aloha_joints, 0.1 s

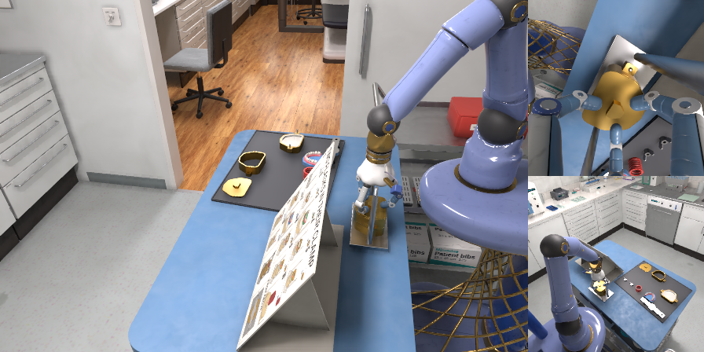R joints -49 18 -21 127 10 37 20, 369 174 75, 1 0 -100, 100 0 1, 43, tips 0 -30 133, 26 14 133, -26 15 133. Torso joints 571. Base. Camera 438 1064 779, 19 -80 -57, -98 -21 -4
[-0.849, 0.306, -0.373, 2.212, 0.177, 0.647, 0.348, 0.31, 0.000, -0.030, 0.133, 0.026, 0.014, 0.133, -0.026, 0.015, 0.133, 0.571, 0.000, 0.000, 0.000]

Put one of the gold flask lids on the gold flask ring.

[-0.861, 0.269, -0.384, 2.201, 0.150, 0.691, 0.372, 0.26, 0.000, -0.028, 0.134, 0.022, 0.013, 0.133, -0.022, 0.013, 0.132, 0.571, 0.000, 0.000, 0.000]
